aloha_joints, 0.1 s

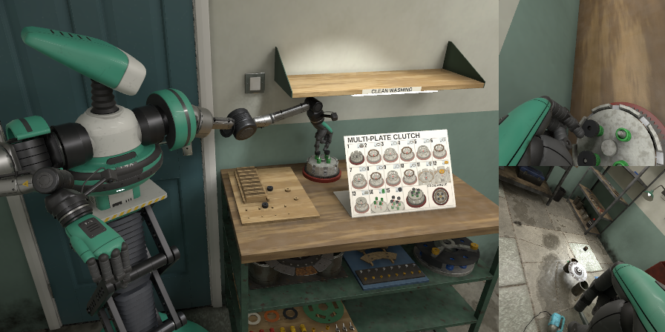R joints 112 71 -98 124 69 -63 48, 485 -203 278, 13 2 -99, 97 21 13, 5, tips 15 32 125, 16 61 126, 7 43 74, -10 40 66, -21 39 59. L joints -5 67 65 38 24 -76 17, 122 878 115, -1 -21 -98, -1 -98 21, 25, tips 15 -19 124, 14 -74 125, 6 -43 74, -10 -40 66, -21 -39 59. Torso joints 314. Base. Camera 1076 -390 801, -67 59 -44, 66 75 0
[-0.092, 1.171, 1.132, 0.669, 0.427, -1.330, 0.294, 0.26, 0.015, -0.019, 0.124, 0.014, -0.074, 0.125, 0.006, -0.043, 0.074, -0.010, -0.040, 0.066, -0.021, -0.039, 0.059, 1.961, 1.240, -1.702, 2.173, 1.206, -1.094, 0.831, 0.05, 0.015, 0.032, 0.125, 0.016, 0.061, 0.126, 0.007, 0.043, 0.074, -0.010, 0.040, 0.066, -0.021, 0.039, 0.059, 0.314, 0.000, 0.000, 0.000]

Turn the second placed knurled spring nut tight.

[0.033, 1.253, 0.974, 0.502, 0.469, -1.254, 0.279, 0.27, 0.015, -0.019, 0.124, 0.015, -0.075, 0.125, 0.007, -0.043, 0.074, -0.010, -0.040, 0.065, -0.021, -0.039, 0.058, 1.960, 1.234, -1.703, 2.167, 1.206, -1.094, 0.831, 0.05, 0.015, 0.033, 0.125, 0.016, 0.061, 0.126, 0.006, 0.043, 0.074, -0.010, 0.040, 0.066, -0.021, 0.039, 0.059, 0.314, 0.000, 0.000, 0.000]
